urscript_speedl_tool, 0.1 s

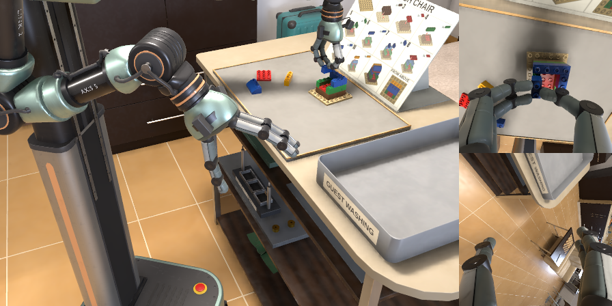R 27 469 607, 61 77 -17, 77 -63 -12, 126, tips 0 -75 146, 12 74 147, -12 74 147. L 273 617 1278, 0 100 0, 46 0 -89, 9, tips 0 15 130, 12 -12 131, -12 -12 131. Base. Camera 712, -2 59 81, 100 3 0

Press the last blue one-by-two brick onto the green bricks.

speedl(in_tool([0.000, 0.000, 0.000, 0.00, 0.00, 0.00]), a=5) # right
rq_move(0) # right
set_thumb([0.000, 0.000, 0.000]) # right
set_index([0.000, 0.000, 0.000]) # right
set_middle([0.000, 0.000, 0.000]) # right
speedl(in_tool([0.004, -0.004, 0.034, 0.00, 0.00, 0.00]), a=5) # left
rq_move(255) # left
set_thumb([0.000, 0.000, 0.000]) # left
set_index([0.000, 0.000, 0.000]) # left
set_middle([0.000, 0.000, 0.000]) # left
set_base([0.000, 0.000, 0.00])
